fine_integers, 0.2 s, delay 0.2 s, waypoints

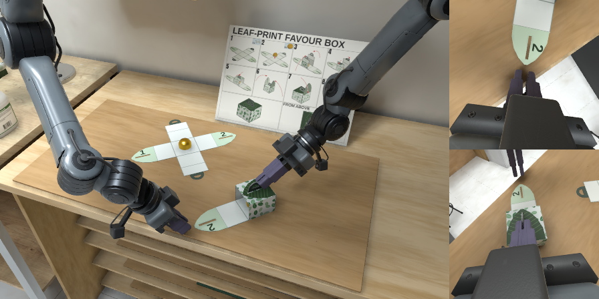R 108 -155 82, -58 58 -57, 71 70 0, 2. L -42 -6 34, 35 -36 -87, -71 -70 0, 10. Base. Camera -541 -305 724, 72 27 -63, 34 -94 -2
10791,-15474,8174,-8506,-20404,-4454,203,-4158,-596,3448,26346,-10962,7047,998,0,0,0

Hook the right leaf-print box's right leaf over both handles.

10857,-15666,7979,-8386,-20062,-4537,14,-4132,-598,3244,26323,-10941,7067,999,53,15,4
